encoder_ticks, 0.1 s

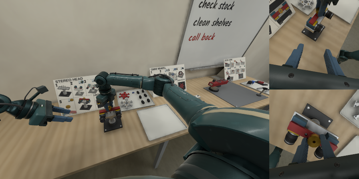R joints 79 26 -81 77 80 -92 -159, 540 -128 171, 0 0 -100, 49 -87 0, 29. L joints 51 27 -35 94 -100 89 -37, 515 71 249, 9 -66 -75, -99 -13 0, 50. Torso joints 448. Base. Camera 104 -47 594, 70 -44 -56, -53 -85 0
2952,2341,1124,2922,2956,1002,234,29,2633,2355,1655,3113,906,3057,1632,50,448,0,0,2048

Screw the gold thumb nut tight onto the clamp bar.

2940,2339,1142,2922,2943,993,550,21,2632,2355,1654,3113,905,3056,1631,50,448,0,0,2048
